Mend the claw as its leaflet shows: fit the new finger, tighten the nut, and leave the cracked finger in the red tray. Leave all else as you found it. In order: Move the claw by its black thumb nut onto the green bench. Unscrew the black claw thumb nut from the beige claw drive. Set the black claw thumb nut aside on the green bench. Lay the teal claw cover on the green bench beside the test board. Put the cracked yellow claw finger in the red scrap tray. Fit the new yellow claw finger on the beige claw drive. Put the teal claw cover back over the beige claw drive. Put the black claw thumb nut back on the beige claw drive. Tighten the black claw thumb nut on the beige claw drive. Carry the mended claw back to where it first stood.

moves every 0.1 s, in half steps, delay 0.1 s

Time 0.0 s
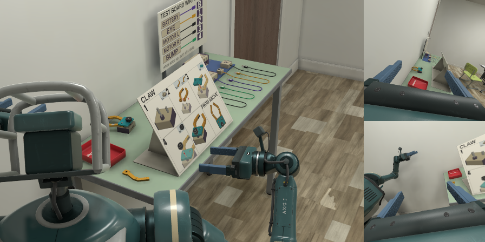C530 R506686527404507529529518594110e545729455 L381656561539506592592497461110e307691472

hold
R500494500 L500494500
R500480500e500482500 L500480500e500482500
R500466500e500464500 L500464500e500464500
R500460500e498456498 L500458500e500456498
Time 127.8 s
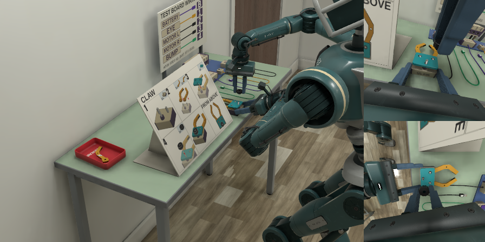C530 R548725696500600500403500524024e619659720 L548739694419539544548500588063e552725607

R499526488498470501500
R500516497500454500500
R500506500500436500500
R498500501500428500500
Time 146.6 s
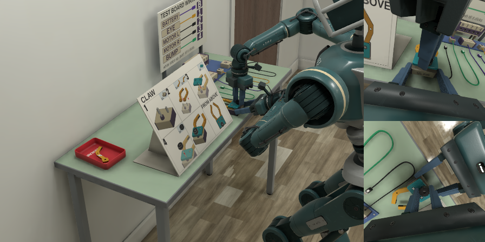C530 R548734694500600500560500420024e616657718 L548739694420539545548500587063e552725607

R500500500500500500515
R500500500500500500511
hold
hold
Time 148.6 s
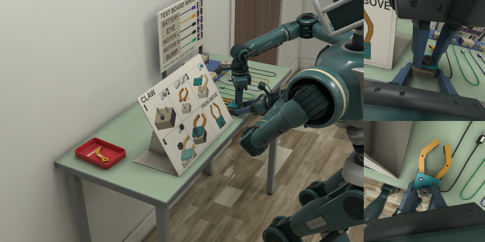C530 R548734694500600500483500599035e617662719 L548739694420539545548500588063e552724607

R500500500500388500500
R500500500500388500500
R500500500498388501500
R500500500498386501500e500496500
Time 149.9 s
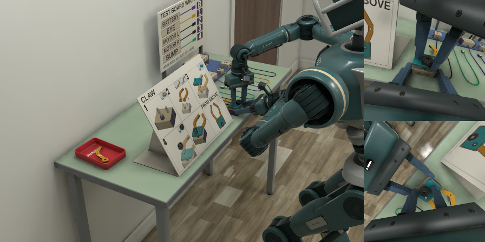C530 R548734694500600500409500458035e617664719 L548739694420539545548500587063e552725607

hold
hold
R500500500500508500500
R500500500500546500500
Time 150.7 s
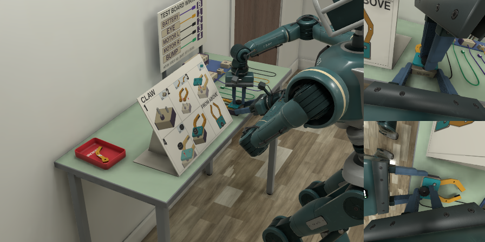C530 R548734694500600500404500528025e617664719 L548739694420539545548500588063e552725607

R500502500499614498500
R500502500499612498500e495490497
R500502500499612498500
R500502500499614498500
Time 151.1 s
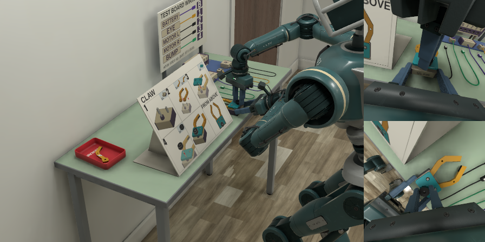C530 R548734694500600500446500584025e617663719 L548739694420540544548500588063e552725607

R500502500499614498500
R500502500499612498500
R500502500499612498500
R500502500500614500500
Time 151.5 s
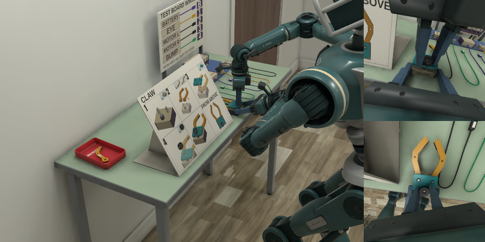C530 R548734694500600500535500594025e617662719 L548739694420539544548500587063e552724607

R499502498500614500500
R499502498500612500500
R500502500499612498500e498488497
R500502500500614500500
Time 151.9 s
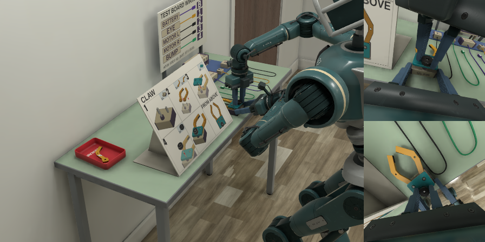C530 R548734694500600500588500548025e617661719 L548739694420539545548500588063e552724606

R500502500500614500500
R499502498500612500500
R499502498499612498500
R499502498499612498500
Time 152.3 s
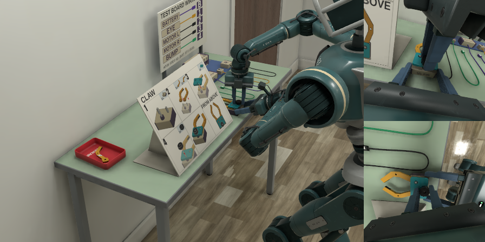C530 R548734694500600500595500469025e616659718 L548739694420539545548500588063e552724606

R499502498500606500500
R500502500500568500500
hold
R500502500499504498500
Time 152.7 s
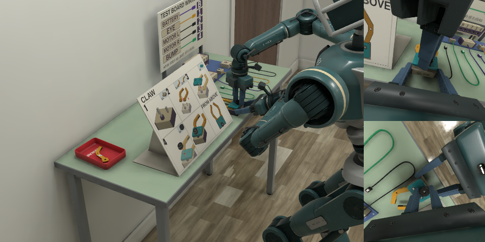C530 R548734694500600500560500420025e616658718 L548739694420539545548500587063e552724606

hold
hold
R499502498500500500514
R499502498500500500510
hold
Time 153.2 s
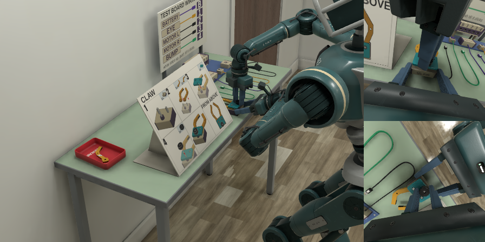C530 R548734694500600500560500420026e616658718 L548739694420539545548500587063e552724606

hold
R500498500500492500500
R500498500500454500500
R501500502498412501500
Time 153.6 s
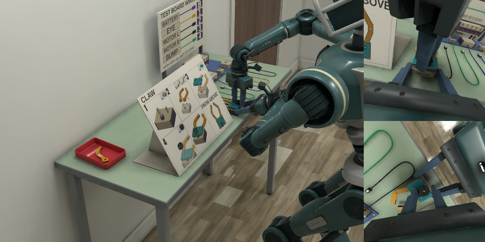C530 R548734694500600500564500423035e616658718 L548739694420539545548500587063e552724607

R501502502500392500500
R500500500500388500500
R499498498500388500500
R500500500500388500500e500502500
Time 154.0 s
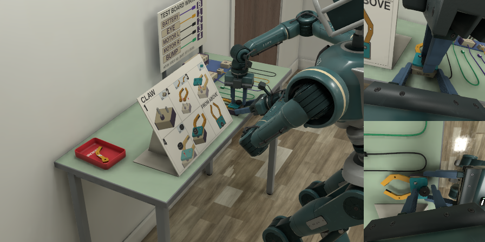C530 R548734694500600500598500479035e616660718 L548739694420539545548500588063e552724607

R500500500501386502500
R500500500500386503500
R500500500498388501500
R500500500500388500500
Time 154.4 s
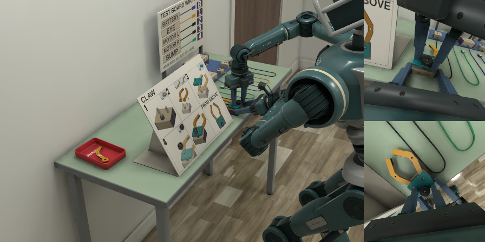C530 R548734694500600500576500565035e617662719 L548739694420539545548500587063e552724607

R500500500501386502500
R500500500501386502500
R500500500500388500500
R500502500500388500500
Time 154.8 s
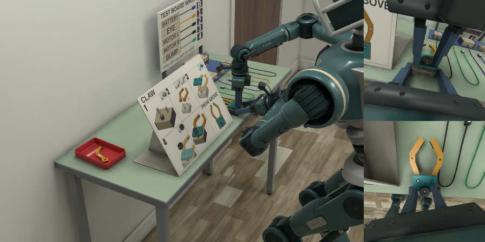C530 R548734694500600500514500599035e617663719 L548739694420539545548500587063e552724606

R500500500500388500500e500502500
R501500502500388500500
R500500500500386500500
R500500500498386501500
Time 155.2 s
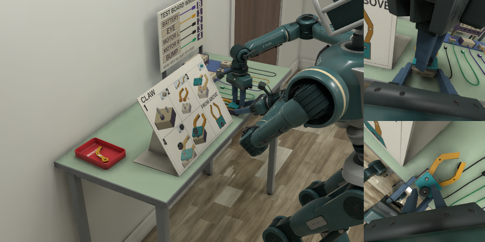C530 R548734694500600500438500578035e617664719 L548739694420539545548500587063e552724606

R500500500500388503500
R500500500501388502500
R500500500500386500500
R500500500500394500500
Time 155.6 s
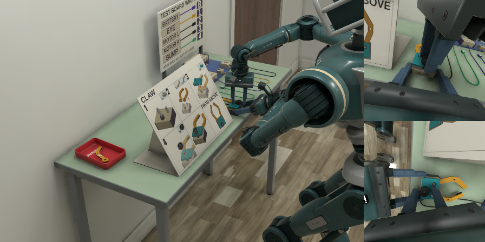C530 R548734694500600500400500508035e617665720 L548739694420539545548500588063e552724606

R500500500500434500500e499494498
R500500500500474500500
hold
hold
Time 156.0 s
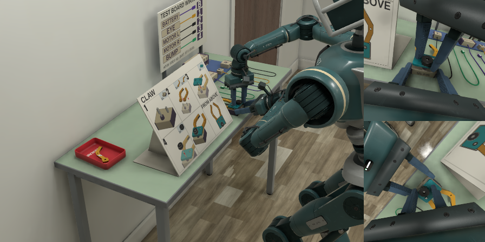C530 R548734694500600500409500458035e617664719 L548739694420539545548500588063e552725606

R500500500500502500465
hold
R500500500500500500500
hold
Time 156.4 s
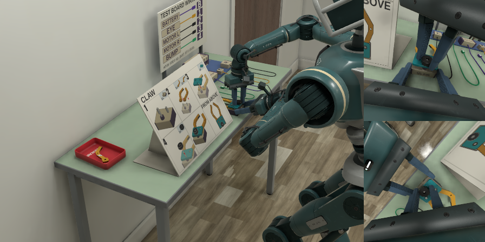C530 R548734694500600500409500459026e617664719 L548739694419539544548500588063e552725607

R500500500500508500500
R500500500500546500500
R500500500500586500500
R500500500500608500500
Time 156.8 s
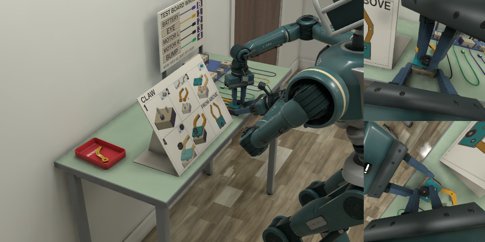C530 R548734694500600500404500471025e617664719 L548739694420539544548500588063e552725607

R500500500500612500500
R500500500500612500500
R500500500499612498500
R500500500499614498500
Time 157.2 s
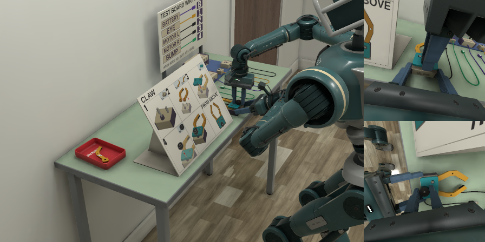C530 R548734694500600500412500547025e617664719 L548739694420539544548500588063e552725607

R500500500499614498500e499492498
R500502500499612498500
R500502500499612498500
R500502500499614498500
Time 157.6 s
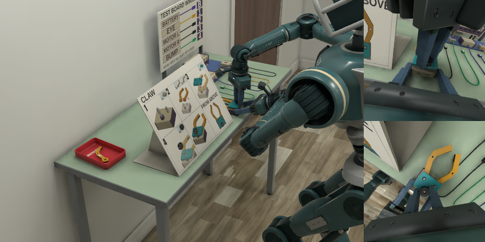C530 R548734694500600500474500597025e617663719 L548739694420539544548500588063e552725607

R500502500499614498500
R500502500499614498500e498488497
R500502500499612498500
R499502498500612500500
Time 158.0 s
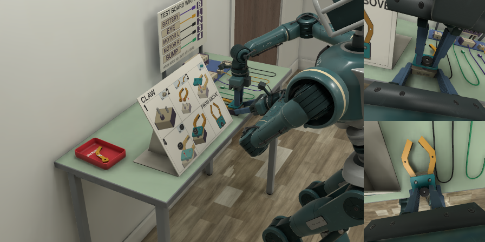C530 R548734694500600500553500584025e617662719 L548739694419539544548500588063e552725607

R499502498500614500500
R499502498500614500500
R500502500500612500500
R500502500500612500500
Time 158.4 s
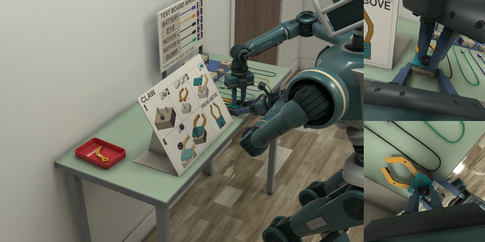C530 R548734694500600500598500518025e616660718 L548739694420539545548500588063e552725607

R499502498500612500500
R499502498500612500500
R499502498500606500500
R499502498500568500500
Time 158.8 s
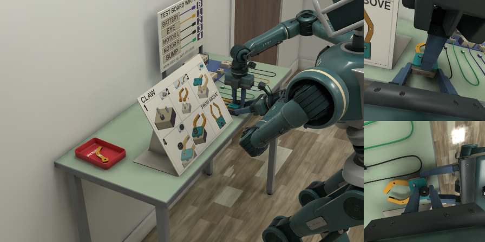C530 R548734694500600500581500441025e616659718 L548739694420539545548500588063e552725607

R500500500498526501500
hold
R500502500500500500500
hold
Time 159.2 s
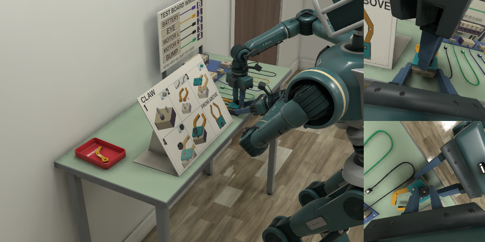C530 R548734694500600500560500420025e616658718 L548739694419539544548500588063e552725607

R499502498500500500515
R499500498500500500510
R500500500
hold
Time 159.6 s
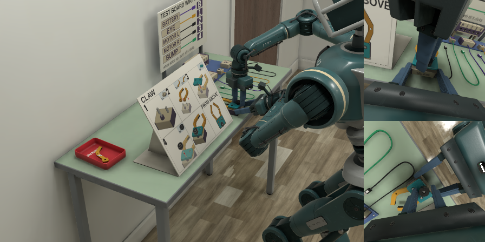C530 R548734694500600500560500420038e616659718 L548739694420539545548500588063e552725607

R501500502500492500500
R500500500500454500500
R500500500500412500500
R500500500500392500500
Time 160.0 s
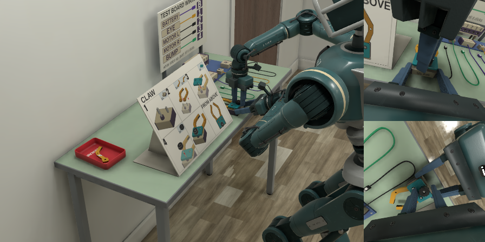C530 R548734694500600500576500435035e616659718 L548739694420539544548500588063e552725607

R500500500500388500500e500500500
R500500500498388501500
R500500500498388501500
R500500500501388502500
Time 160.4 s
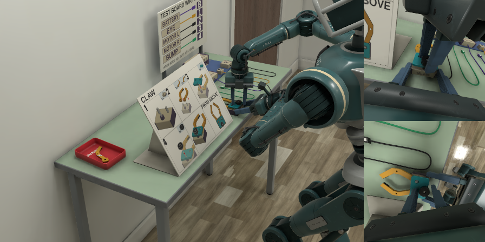C530 R548734694500600500600500500035e616660718 L548739694420539545548500587063e552725607

R500500500501386502500
R500500500500386500500
R500500500500388500500
R500500500501388502500
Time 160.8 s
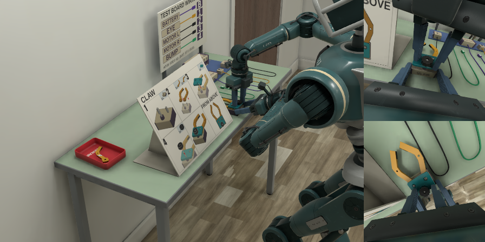C530 R548734694500600500568500573035e617662719 L548739694420539545548500587063e552725607

R500500500501386502500
R500500500500386500500
R500500500500388500500
R500500500500388500500
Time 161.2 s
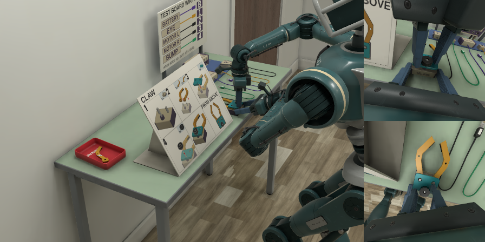C530 R548734694500600500493500600035e617663719 L548739694420539545548500587063e552725607

R500498500500386500500e500500500
R498498501498386501500
R498500501498388501500
R501502502500388500500
